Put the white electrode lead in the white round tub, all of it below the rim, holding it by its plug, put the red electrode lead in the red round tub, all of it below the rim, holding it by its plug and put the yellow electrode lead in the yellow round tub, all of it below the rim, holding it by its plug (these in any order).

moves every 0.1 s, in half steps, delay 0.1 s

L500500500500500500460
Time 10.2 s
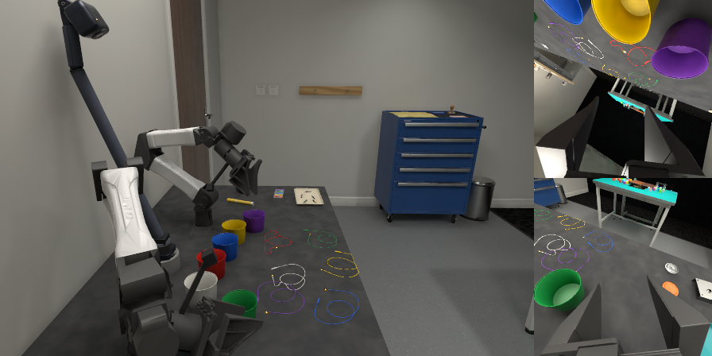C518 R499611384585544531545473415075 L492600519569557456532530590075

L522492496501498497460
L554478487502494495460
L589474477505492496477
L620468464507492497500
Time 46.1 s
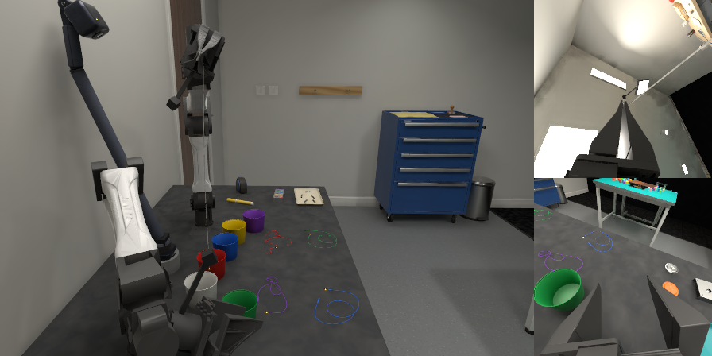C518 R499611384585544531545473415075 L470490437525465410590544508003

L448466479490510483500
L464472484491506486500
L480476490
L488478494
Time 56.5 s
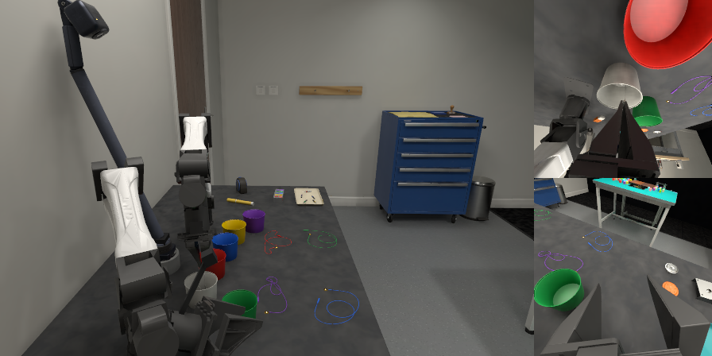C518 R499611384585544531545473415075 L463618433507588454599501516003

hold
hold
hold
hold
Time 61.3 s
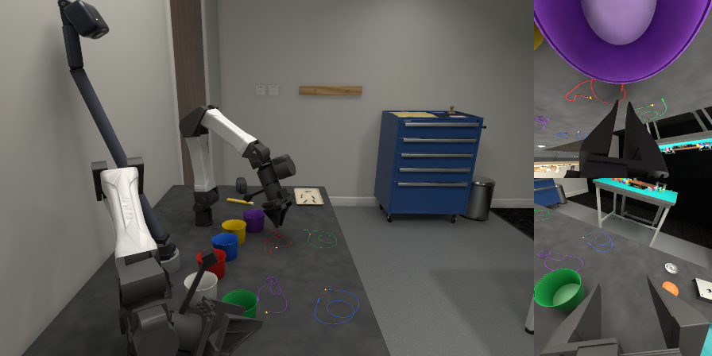C518 R499611384585544531545473415075 L515629516538589476571489569016

hold
L510520497499502503500
L518528496501502506500
L523536493503502510500
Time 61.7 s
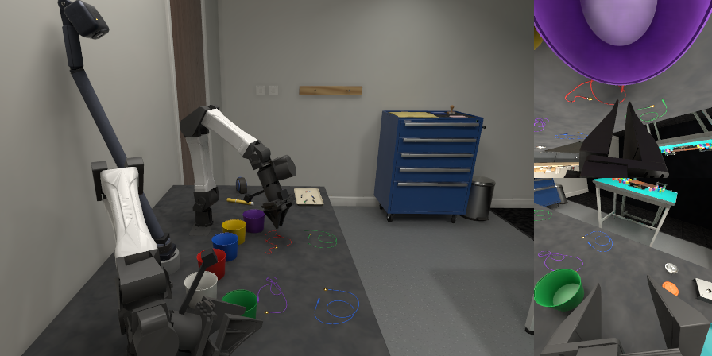C518 R499611384585544531545473415075 L515630516537590476571489569016

L528536493503502510500
L531524490501502506500
L532514489499502503500
L528516489499502503500
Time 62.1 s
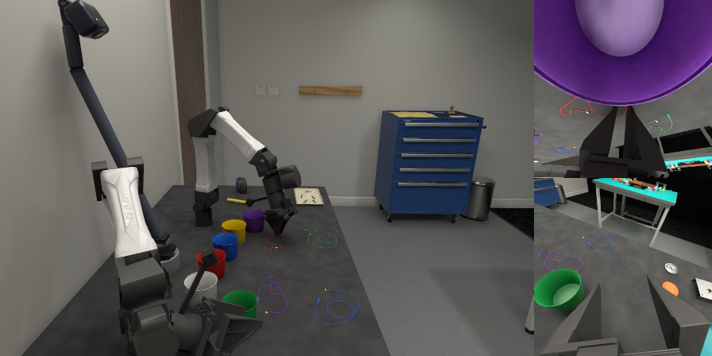C518 R499611384585544531545473415075 L514637517529593479572493569016

L524520491500502504500
L522516491
L521514492498502501484
hold
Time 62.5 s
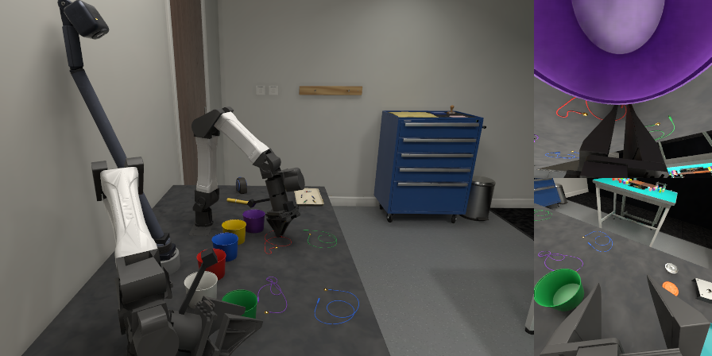C518 R499611384585544531545473415075 L515638516526595480572495569016

hold
hold
hold
hold
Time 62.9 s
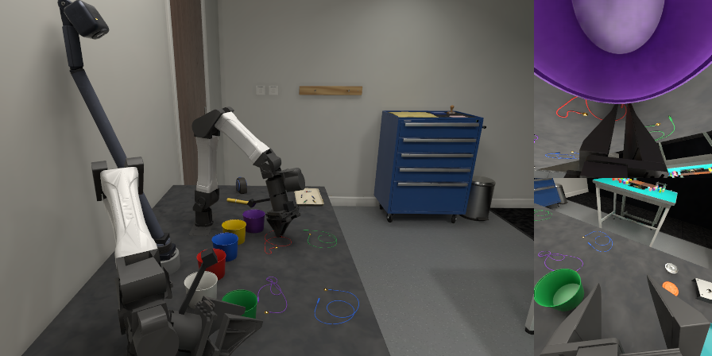C518 R499611384585544531545473415075 L515638516525595481572495569016

hold
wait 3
L515488499498498492500
L504460500498496487500
L499416498494496478500
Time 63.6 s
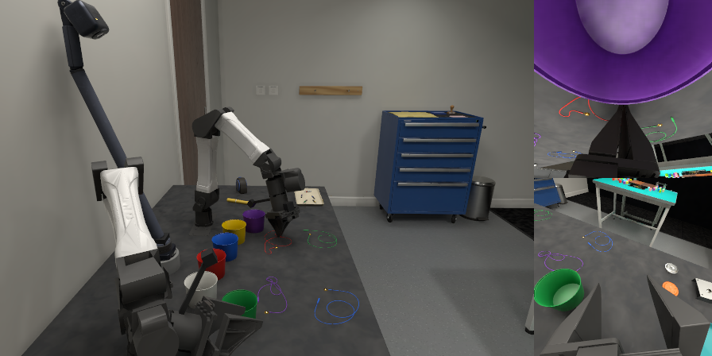C518 R499611384585544531545473415075 L515638516524595479572496569003

L496370495491496467500
L488338494487496460500
L480326492487498460500
L481328485485498460500
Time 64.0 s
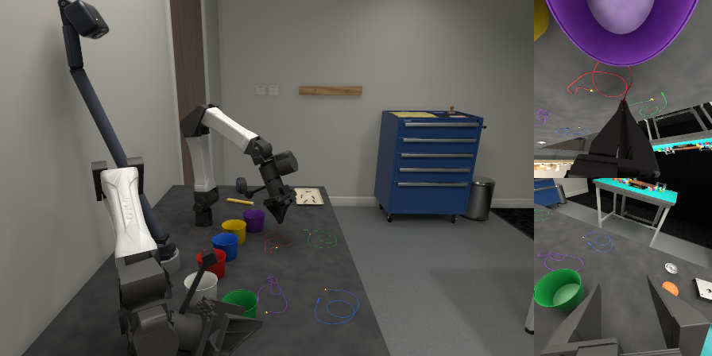C518 R499611384585544531545473415075 L516622514540588474571488569003

L488332479484500461500
L489334477482500462500
L488336475480502463500
L486338471477502462500
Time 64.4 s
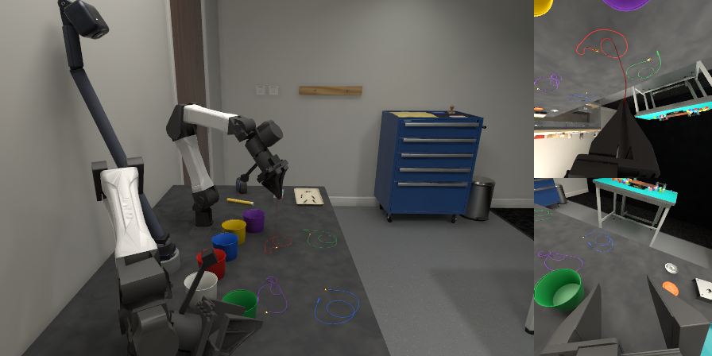C518 R499611384585544531545473415075 L515598510557575465569480569003

L485338469477504462500
L487334469474504459500
L490326469471504458500
L495318471468502458500
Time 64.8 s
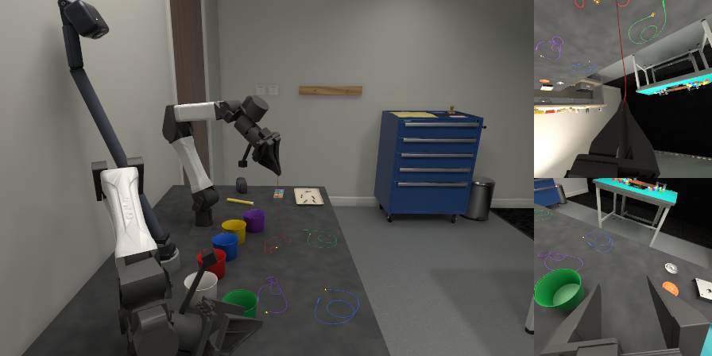C518 R499611384585544531545473415075 L514575505568557454568475569003

L499312470466502457500
L502316468466502457500
L506322466465502459500
L510328466466502461500
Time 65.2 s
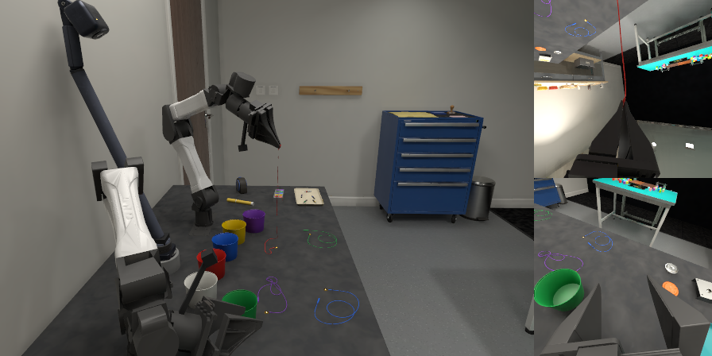C518 R499611384585544531545473415075 L514552500575537446565472571003

L515334466465500464500
L512346470466500467500
L507362479470498470500
L502382486474498475500
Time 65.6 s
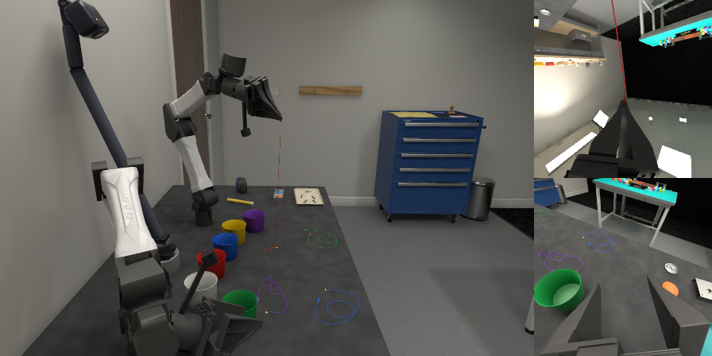C518 R499611384585544531545473415075 L515530496578517440562472573003

L501404493479498479500
L502432495
L503456496487496491500
L505470496
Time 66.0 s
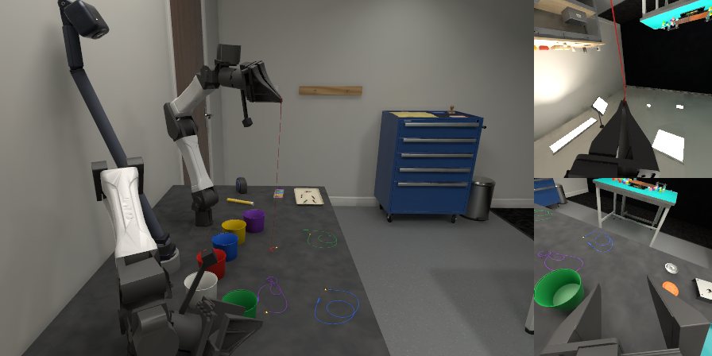C518 R499611384585544531545473415075 L514519495579506439560472575003

hold
hold
hold
hold
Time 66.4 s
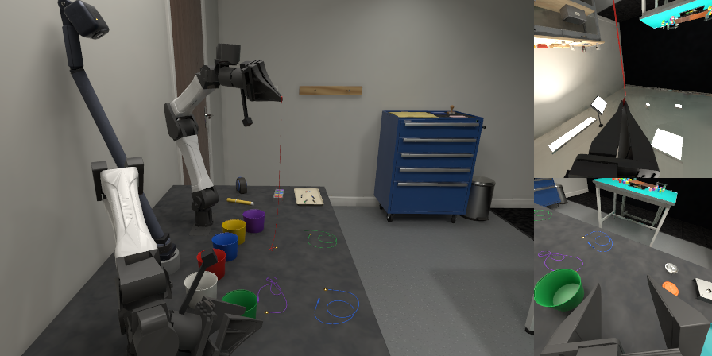C518 R499611384585544531545473415075 L514519495580505440559472576003

hold
hold
hold
hold
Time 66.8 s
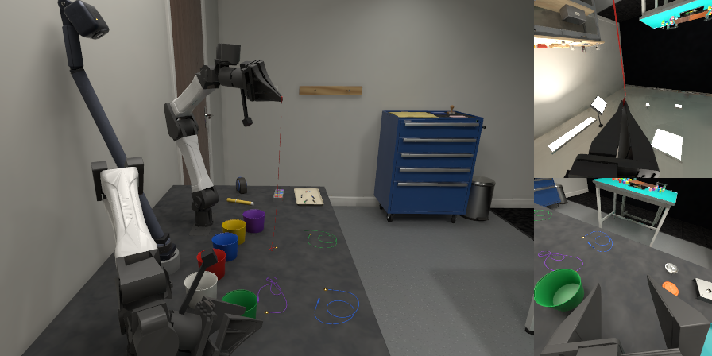C518 R499611384585544531545473415075 L514519495580505440559472576003

hold
hold
hold
hold
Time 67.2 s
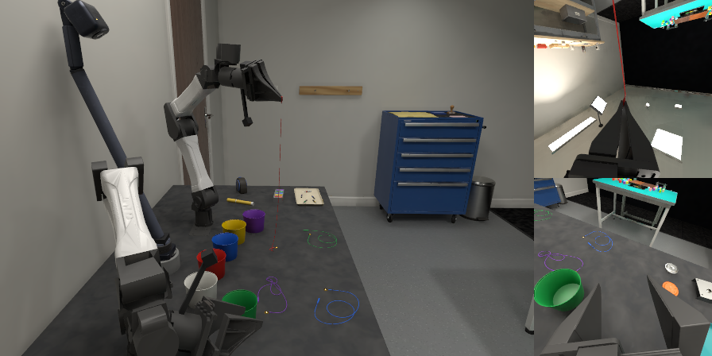C518 R499611384585544531545473415075 L514519495580505440559472576003

hold
hold
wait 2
L496456502489498490500
L490434507483500484500
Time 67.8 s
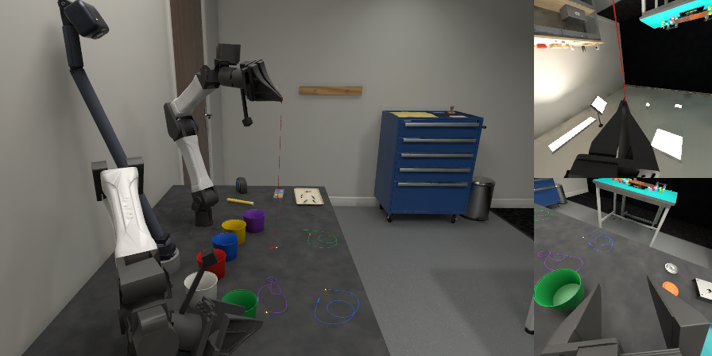C518 R499611384585544531545473415075 L514519495580505440559472576003

L477408511477500476500
L464386517472500469500
L459378517468502466500
L459372520468502466500
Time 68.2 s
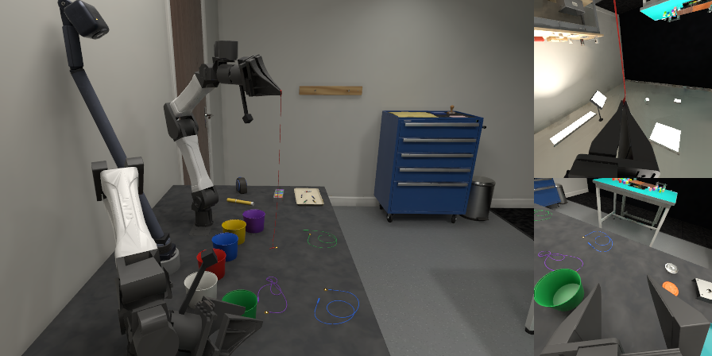C518 R499611384585544531545473415075 L513513496579498439558473577003

L469374515466502467500
L480380501468502471500
L481388485467508474500
L480392472468512475500
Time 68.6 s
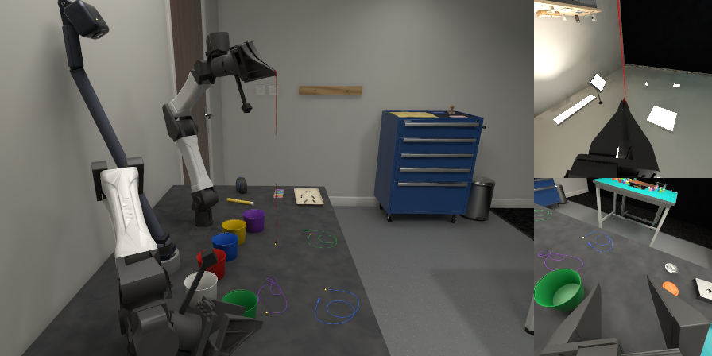C518 R499611384585544531545473415075 L509500497577482439556474579003

L475396466469516477500
L463400465468520480500
L452404465469522482500
L443412470470524483500
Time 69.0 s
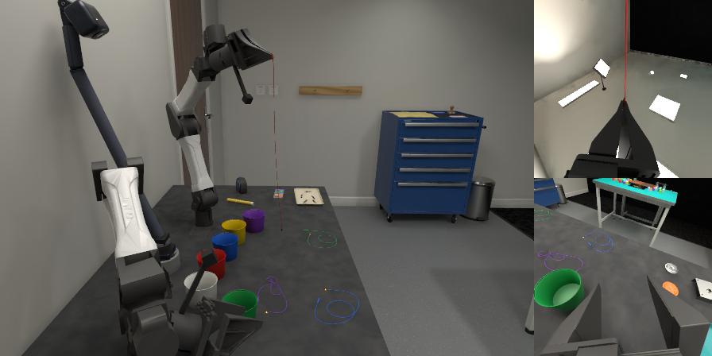C518 R499611384585544531545473415075 L507489492570469436560477577003

L436426464474528488500
L431440458477532493500
L423454446480536496500
L416466436484540499500
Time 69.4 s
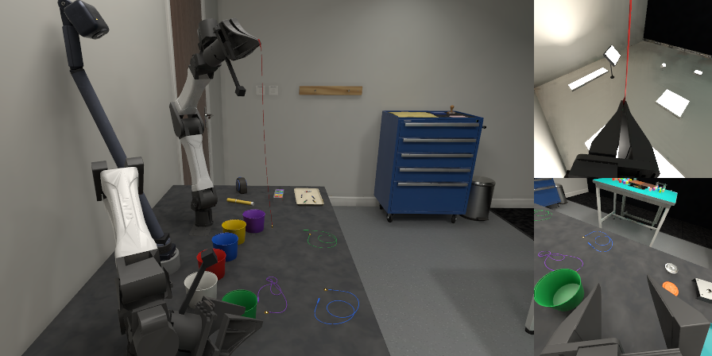C518 R499611384585544531545473415075 L498482486560460430569481570003

L410472433487542502500
L410476433488542503500
L417476438488538503500
L426478447489534505500
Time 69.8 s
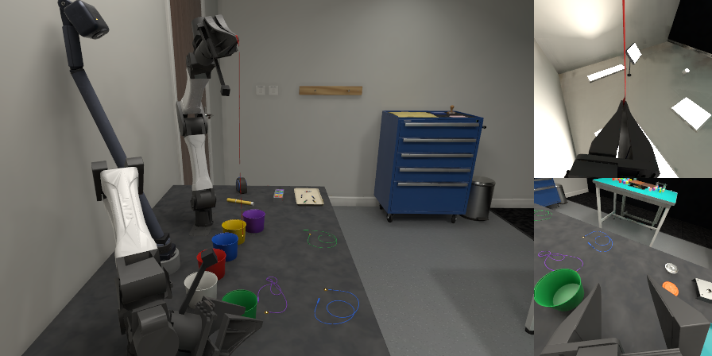C518 R499611384585544531545473415075 L486480476545459421582483555003

L436478455489528505500
L443476465487524506500
L448474470487522504500
L452472474487520504500
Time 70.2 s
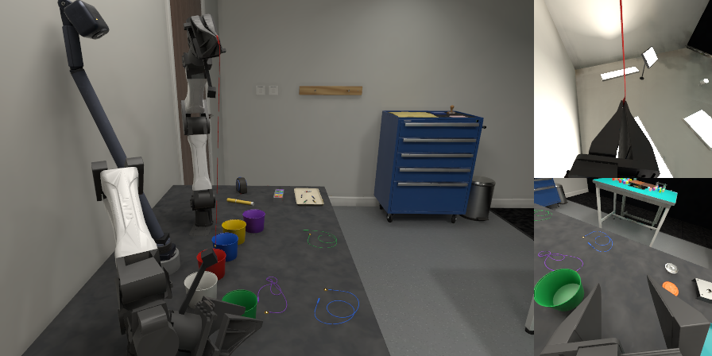C518 R499611384585544531545473415075 L475481467531460414591485540003

L458472473488518503500
L463476474490516503500
L471476481490512503500
L478478491
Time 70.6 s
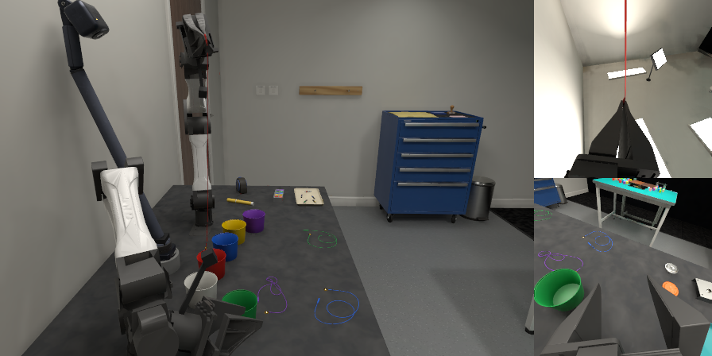C518 R499611384585544531545473415075 L470481463525459412593486533003

L486476498490506503500
hold
hold
hold
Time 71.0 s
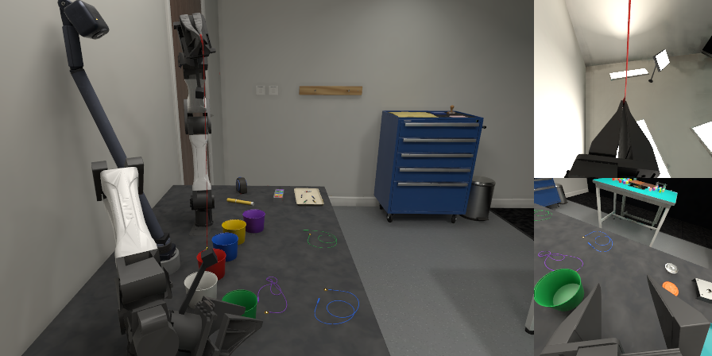C518 R499611384585544531545473415075 L468481461523460411594487530003

hold
hold
hold
hold
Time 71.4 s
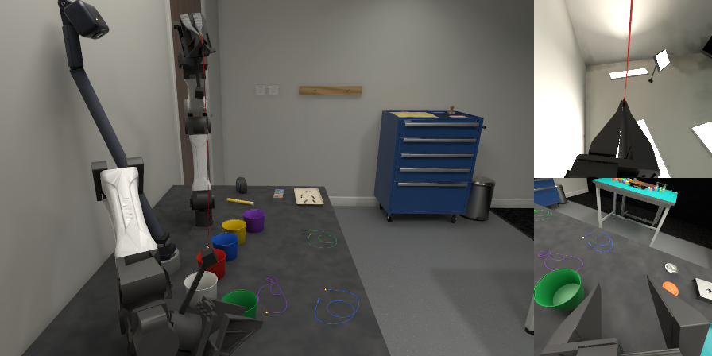C518 R499611384585544531545473415075 L468481461522460411595487530003

hold
hold
hold
hold
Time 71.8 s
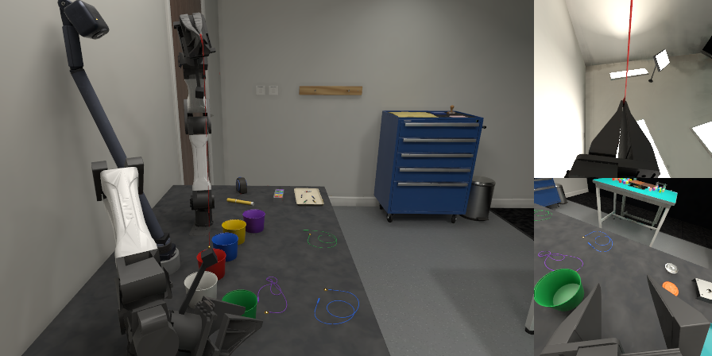C518 R499611384585544531545473415075 L468481461522460411595487530003

L495502507499502503500
L495526509507502505500
L494552510517502507500
L493578508523502511500
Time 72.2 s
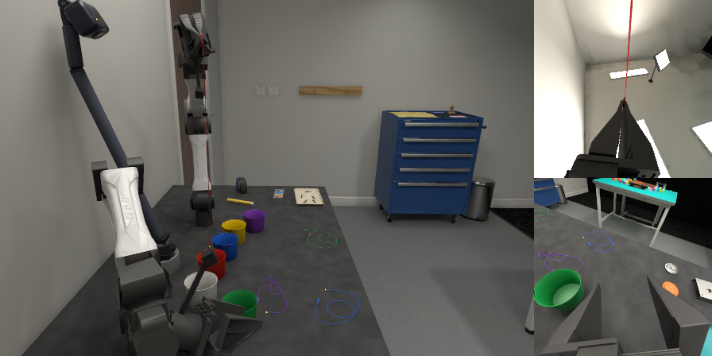C518 R499611384585544531545473415075 L467481461522460411595487530003

L491592509528502513500
L491598504531502514500
L490598503531504514500
L490596503531504514500
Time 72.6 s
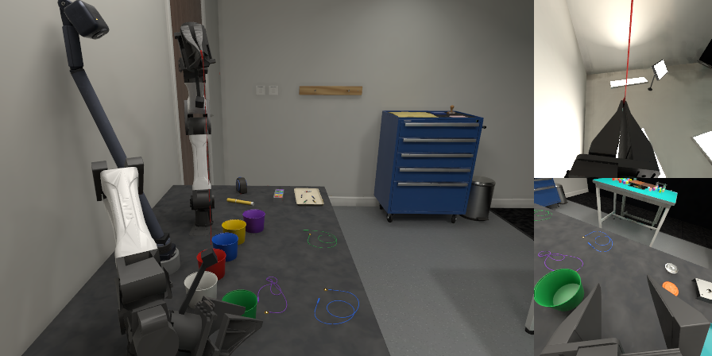C518 R499611384585544531545473415075 L466491462522469407595487528003

L491596504530504512500
L489594505528502513500
L489594505528502513500
L488594503528502513500
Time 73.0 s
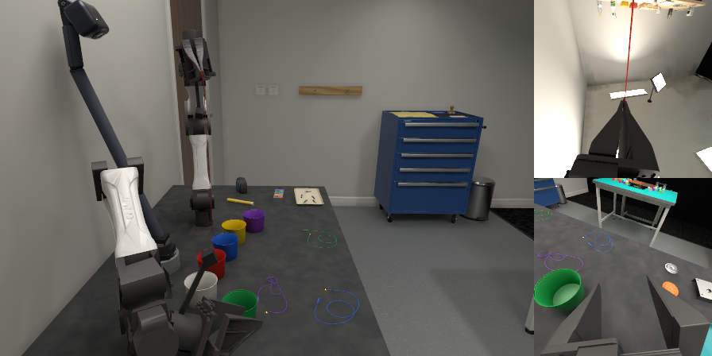C518 R499611384585544531545473415075 L466500462523480405596487525003

L490594503528502513500
L495596503528502513500
L495598503529500515500
L495598503529500515500
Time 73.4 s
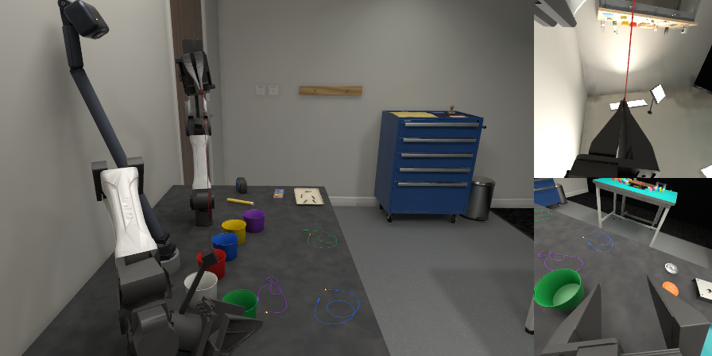C518 R499611384585544531545473415075 L465512462522492403597488523003

L495598503531500514500
L495598503531500514500
L495598504531500514500
L495600504531500514500
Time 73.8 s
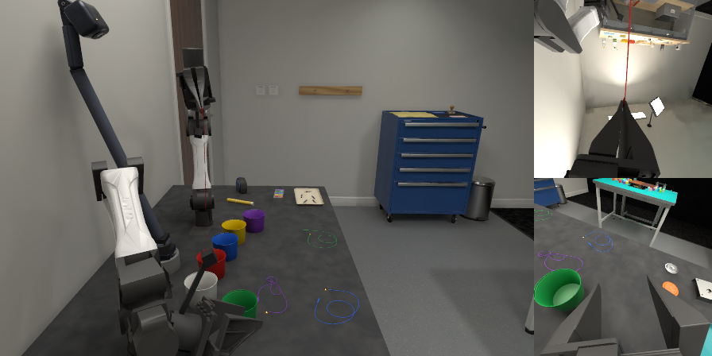C518 R499611384585544531545473415075 L465523461522505403597489521003

L495604504531500514500
L494608501533500513500
L494614496536500514500
L497620493536500516500
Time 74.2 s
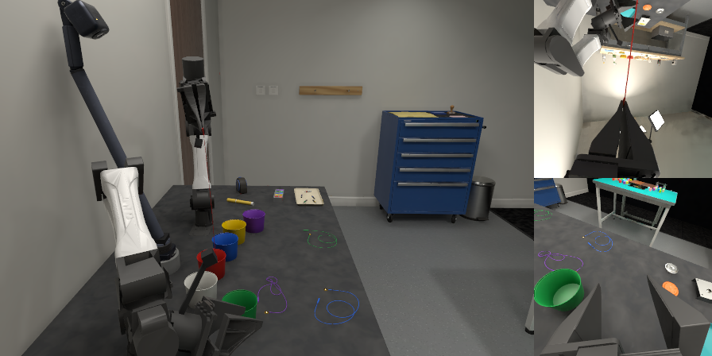C518 R499611384585544531545473415075 L465534460521516404597490520003

L499624489539498517500
L501632488541498516500
L501634488542498518500
L500632496541498516500
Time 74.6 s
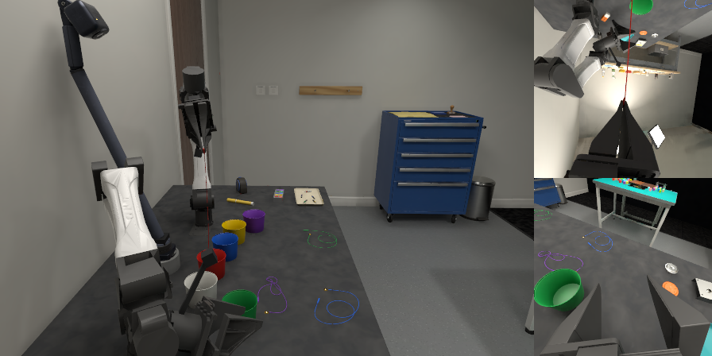C518 R499611384585544531545473415075 L465548458521532407598492519003

L498626501539498517500
L497622504539498517500
L497622504539498517500
L495626504539498517500
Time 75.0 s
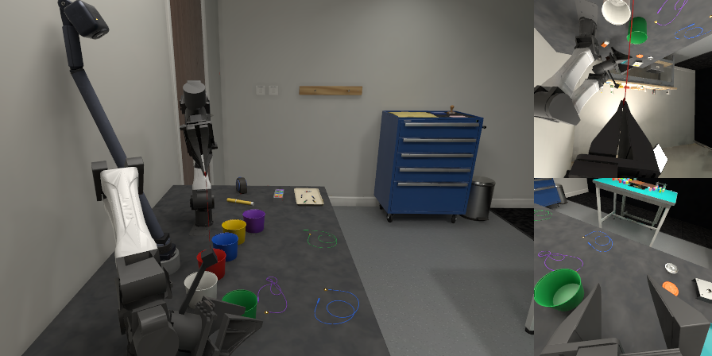C518 R499611384585544531545473415075 L465563457519546413598494518003

L495632507542498518500
L494634510542496518500
L495636509543496519500
L495638507543496519500
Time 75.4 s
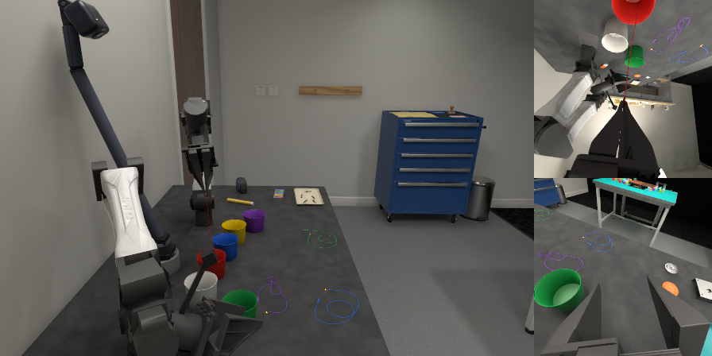C518 R499611384585544531545473415075 L464578456517560422598496518003

L495644509543494519500
L496646511542494518500
L497642512539494517500
L500634509536494516500
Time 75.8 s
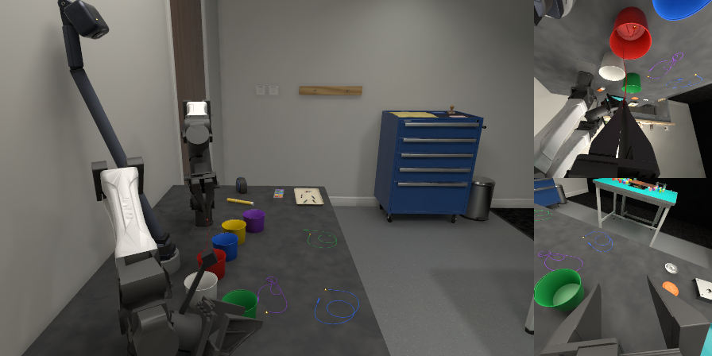C518 R499611384585544531545473415075 L464596456514575435598498519003

L500620504531494514500
L501604502526494512500
L499584498520494510500
L501566497513496509500
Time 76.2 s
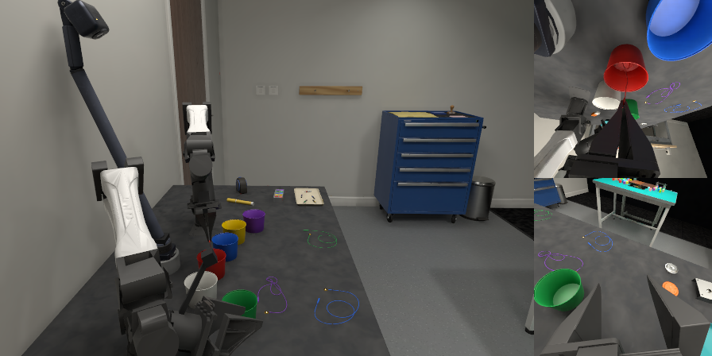C518 R499611384585544531545473415075 L464612458511585449598499520003

L500546496508496507500
hold
hold
hold
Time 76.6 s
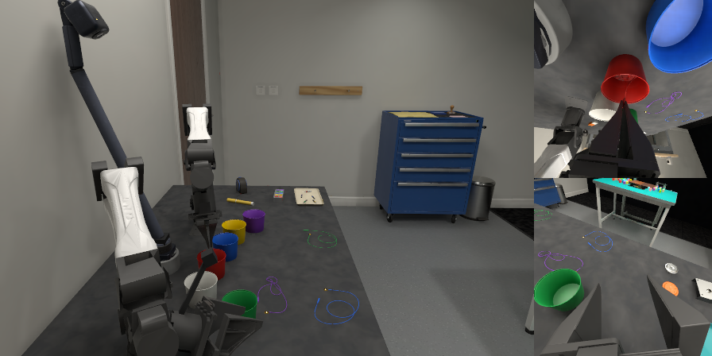C518 R499611384585544531545473415075 L464617458510588453598500520003

hold
hold
hold
hold
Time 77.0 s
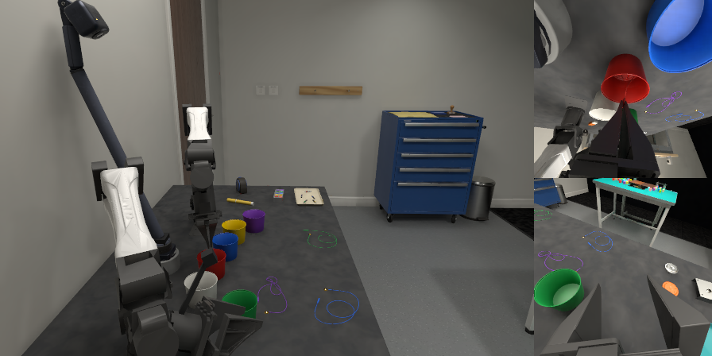C518 R499611384585544531545473415075 L464617458510588453598500520003

hold
hold
hold
hold
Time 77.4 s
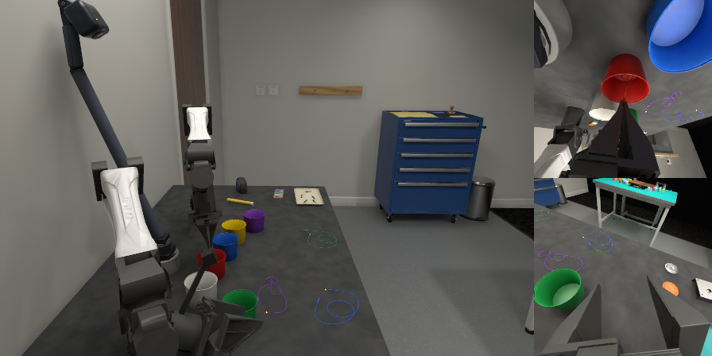C518 R499611384585544531545473415075 L464617458510588453598500520003

hold
hold
hold
hold
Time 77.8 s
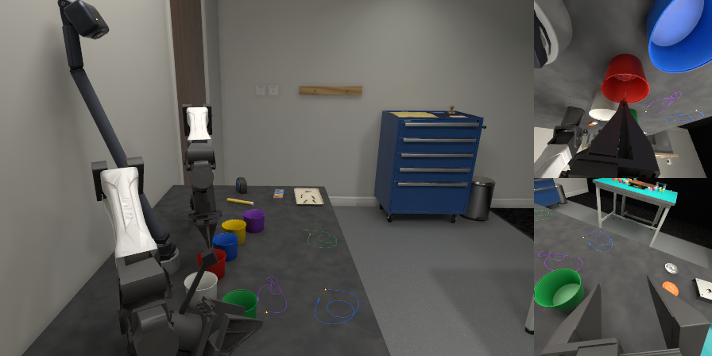C518 R499611384585544531545473415075 L464617458510588453598500520003

hold
hold
hold
hold
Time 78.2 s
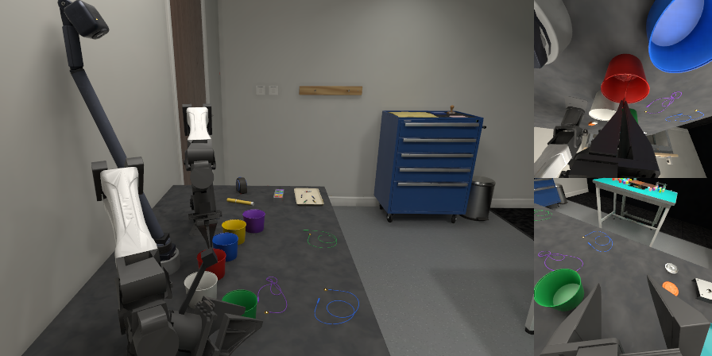C518 R499611384585544531545473415075 L464617458510588453598500520003

hold
hold
hold
L499530498505496506500
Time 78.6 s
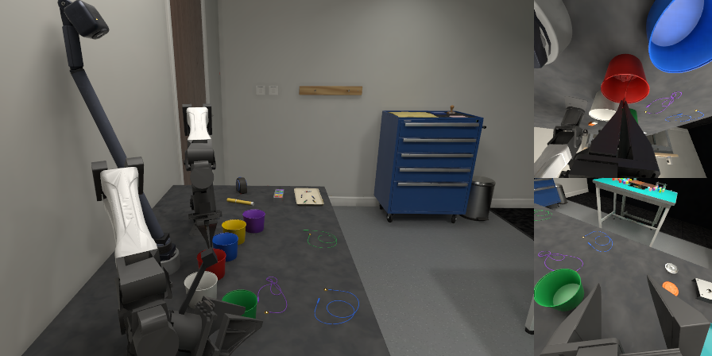C518 R499611384585544531545473415075 L464617458510588453598500520003

L499542498510496506500
L496562502518496509500
L495574504520496510500
L497568499520496508500
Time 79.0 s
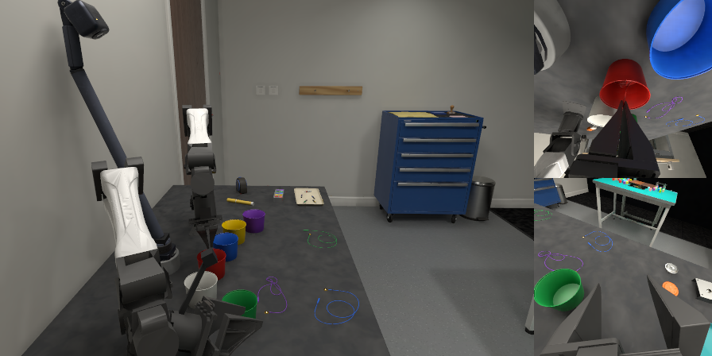C518 R499611384585544531545473415075 L464622458509590457598500521003

L500554491514496506510
hold
hold
hold
